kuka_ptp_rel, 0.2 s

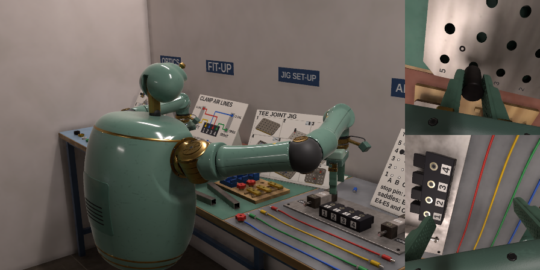R joints 127 69 -108 96 -121 119 -131, 480 -424 172, 0 -1 -100, -89 -45 1, 110. L joints 93 61 -75 67 123 -119 -46, 548 508 96, 1 0 -100, -100 1 -1, 25. Torso joints 271. Base. Camera -697 -1320 707, 58 78 -25, 80 -60 -4

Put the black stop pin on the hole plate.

R: PTP_REL {A1 0.01, A2 -0.05, A3 0.01, A4 0.03, A5 0.00, A6 0.02, A7 0.06}
L: PTP_REL {A1 -0.42, A2 0.09, A3 0.04, A4 0.01, A5 -0.34, A6 0.58, A7 -0.41}
L: GRIP(1.1)
